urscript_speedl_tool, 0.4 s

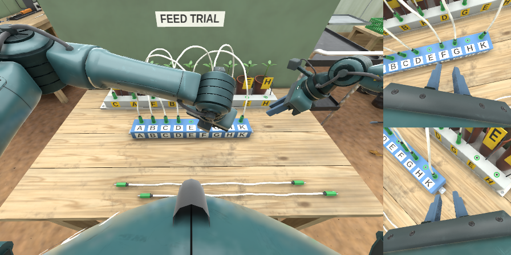R 274 356 406, -38 85 35, 55 -9 83, 25. L 51 339 332, 6 85 53, 90 18 -39, 25. Base. Head 0 48. Camera 480, 0 74 67, 100 0 0

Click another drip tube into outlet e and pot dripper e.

speedl(in_tool([-0.120, -0.130, -0.054, 0.02, -0.99, -0.50]), a=5) # right
rq_move(196) # right
speedl(in_tool([-0.210, -0.126, -0.026, 0.00, -0.81, 0.94]), a=5) # left
rq_move(196) # left
set_base([0.000, 0.000, 0.000])
set_head([0.00, 0.00])
